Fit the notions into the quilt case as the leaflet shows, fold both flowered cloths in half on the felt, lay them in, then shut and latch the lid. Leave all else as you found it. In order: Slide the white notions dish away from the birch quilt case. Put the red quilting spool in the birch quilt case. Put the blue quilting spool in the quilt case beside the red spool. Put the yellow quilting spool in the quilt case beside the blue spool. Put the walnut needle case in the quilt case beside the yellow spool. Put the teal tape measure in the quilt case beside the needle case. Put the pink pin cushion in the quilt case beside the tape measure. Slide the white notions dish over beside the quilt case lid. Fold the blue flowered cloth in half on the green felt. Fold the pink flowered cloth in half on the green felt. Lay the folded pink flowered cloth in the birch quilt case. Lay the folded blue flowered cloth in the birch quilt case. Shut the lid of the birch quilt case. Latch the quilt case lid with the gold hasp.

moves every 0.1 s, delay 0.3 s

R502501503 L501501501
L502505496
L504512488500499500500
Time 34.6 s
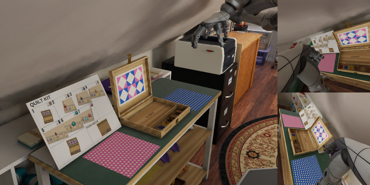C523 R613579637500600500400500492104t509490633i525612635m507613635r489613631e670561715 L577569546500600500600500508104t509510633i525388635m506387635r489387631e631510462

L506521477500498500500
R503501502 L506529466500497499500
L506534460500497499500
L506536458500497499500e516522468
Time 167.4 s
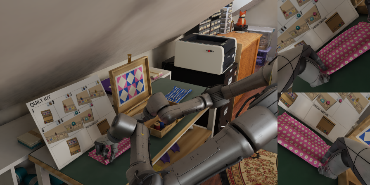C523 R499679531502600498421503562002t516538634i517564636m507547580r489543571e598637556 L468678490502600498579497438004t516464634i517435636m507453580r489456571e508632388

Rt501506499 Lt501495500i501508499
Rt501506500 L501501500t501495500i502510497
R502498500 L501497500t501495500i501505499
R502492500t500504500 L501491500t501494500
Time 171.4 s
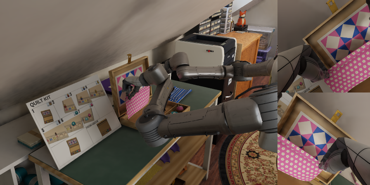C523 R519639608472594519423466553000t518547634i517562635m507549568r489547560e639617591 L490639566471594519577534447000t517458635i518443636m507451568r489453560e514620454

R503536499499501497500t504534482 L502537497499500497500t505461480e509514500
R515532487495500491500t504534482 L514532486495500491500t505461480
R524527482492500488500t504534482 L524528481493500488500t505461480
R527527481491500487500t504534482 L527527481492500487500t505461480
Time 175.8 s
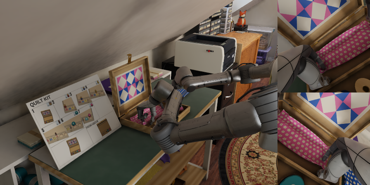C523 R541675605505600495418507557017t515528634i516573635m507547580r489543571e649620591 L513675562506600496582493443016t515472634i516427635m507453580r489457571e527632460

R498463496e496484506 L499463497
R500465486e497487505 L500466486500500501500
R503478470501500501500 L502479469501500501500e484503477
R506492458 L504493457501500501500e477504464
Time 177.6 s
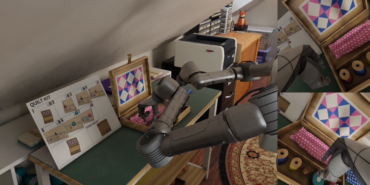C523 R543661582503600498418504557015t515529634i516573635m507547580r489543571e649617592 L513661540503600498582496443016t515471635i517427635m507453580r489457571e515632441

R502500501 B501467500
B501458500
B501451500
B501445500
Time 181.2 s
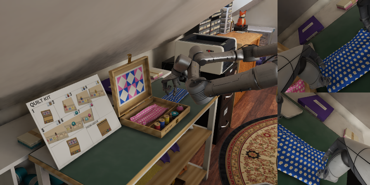C523 R577670681514598490419517556015t515529634i516573635m507547580r489543571e683617672 L552671641514598489581482444016t515471635i517427635m507453580r489457571e577623546

R509504502 L499504508
R509501503e497497500 L499501510
R508500503e495495501 L499500509
R505493502 L500492506
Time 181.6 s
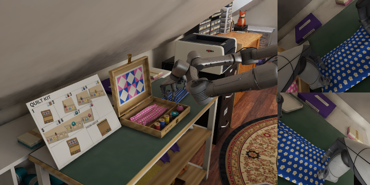C523 R576678682514598490419518556015t515529634i516573635m507547580r489543571e682621670 L551678642514598490581483444015t515471635i517428635m507453580r489457571e579624547

R504485500 L502483501
R506476497501499501500 L507474493501500502500
R511473493502499503500 L513472485502499504500
R520474487503499506500 L521474476504498506500
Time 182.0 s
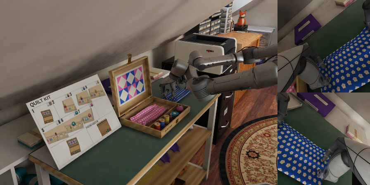C523 R579677683514599490419517556015t515529634i516573635m507547580r489543571e685619672 L551677645514598490581483444015t515471635i517427635m507453580r489457571e581622551

R526478483504498507500 L525480471504498507500e481517456
R524484485504498506500 L522486474503499506500
R517490489503499504500 L516491482502499504500
R508497495501499502500 L508497491
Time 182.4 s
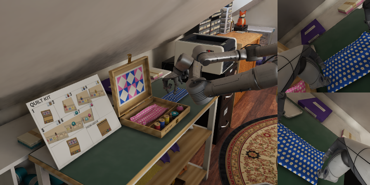C523 R583666680510599493418512556015t515529634i516573635m507547580r489543571e692616675 L555666640509599494582489444015t515471635i517427635m507453580r489457571e576624543

hold
R501502501499500500500
hold
hold
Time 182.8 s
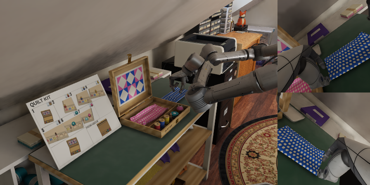C523 R590661675503600499416503555015t515529634i516573635m507547580r489543571e701616677 L561661631502600499584498445015t515471635i517427635m507453580r489457571e573628535

hold
R502501501 L502501501
R503503502 L503502503
R503503502 L503502503
hold
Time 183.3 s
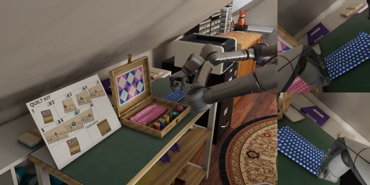C523 R589661675503600498416503555015t515529634i516573635m507547580r489543571e701616677 L561661631503600498584497445015t515471635i517427635m507453580r489457571e573628535

hold
hold
R501512501500501500500 L500512503500501500500
R500523502500502500500 L499523505500502500500
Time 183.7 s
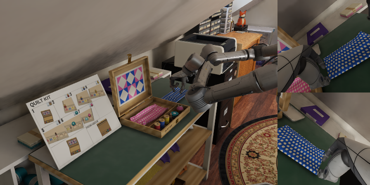C523 R590661675503600498416503555015t515529634i516573635m507547580r489543571e702616677 L562661632503600498584497445015t515471635i517427635m507453580r489457571e573628535

R500533502500503500500 L498532505500503500500
R500535501 L498534504
R501532500e488514491 L499532502500501500500
R501523500 L501524501
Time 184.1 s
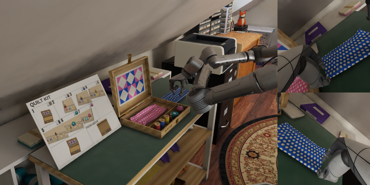C523 R590667676503600498417504556015t515529634i516573635m507547580r489543571e701619676 L561667633503600498583497444015t515471635i517427635m507453580r489457571e574630535

R502513501 L502513500
hold
L501503500
hold
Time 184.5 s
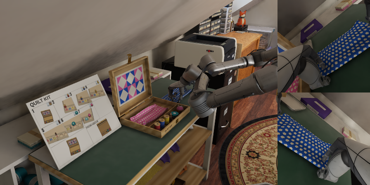C523 R590679676503600498418504557015t515529634i516573635m507547580r489543571e701624673 L560679634503600498582496442015t515471635i517427635m507453580r489457571e577634534

Rt500501500i500499500 Lt501497500
R500502501t501505500i501496500 L500503501t501494500i500503501
R500502502i500496500
Rt501504500i500496500 L500503501t501495500i500504500
Rt500504500i500495500 Lt501495500i500506500
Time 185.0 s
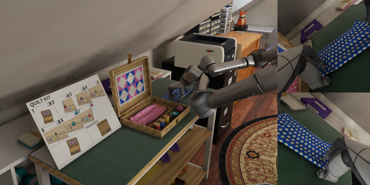C523 R590679676503600498418503557015t515529634i516572635m507547580r489543571e701625673 L560679634502600498582497442015t515471635i517427635m507453580r489457571e577634534

R500503501 L500503501t501495500
R500503501t501503500i501494500 L500503501t501495500i501506500
R500503501t501504500i501494500 L499504501t501495500i501508499
R500503501i501494500 Lt501495500i501508499
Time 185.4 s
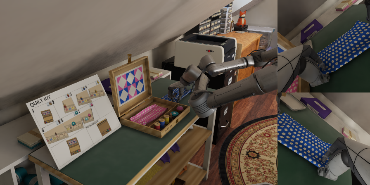C523 R589679676503600499418503557008t516534634i516570636m507547580r489543571e700625673 L560678634502600499582497442006t516464635i516430636m507453580r489457571e577634535

R500503501t501503500i501492499 L501504501t501495500i500503499
Rt501503500i501492499 Lt501495500e493499489
Rt501503500i501492499 Lt501495500
Rt501503500i501492499 Li500503500
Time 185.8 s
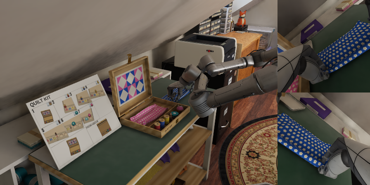C523 R588679677503600499418503557002t517539634i517565636m507547580r489543571e700625672 L559678635502600499582497442000t517457635i517435636m507453580r489457571e577634535

Rt501503500i501492498 Lt501487494i502515495m500501498r500500498
Rt500503500i501492498 L501503500t503474487i505528488m500500496r500500497
R501498500t501504500i501493498 L501499500t504465481i507536481r500500497
R501493500t501505500i501497499 L501493500t504465482i507535482m500500497r500500497
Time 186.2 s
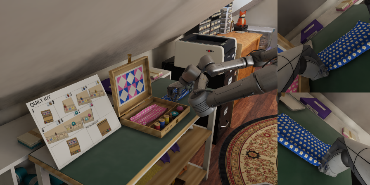C523 R588679677503600499418503557000t517542634i517560637m507547580r489543571e700625672 L559678635502600498582497442000t518453635i517436636m507452580r489457571e577633535

R498484502t501507498i502492498 L499484503t504466482m500500497r500500497
R496478504t502521492i504478491m500500498r500501498 L496478504t504466482m500500497r500500497
R495478505t504532484i506466483m500500496r500500497 L495478505t504466482m500500497r500499497
R497483504t505537481i507462479r500500497 L496483504t504466482m500500497r500499497
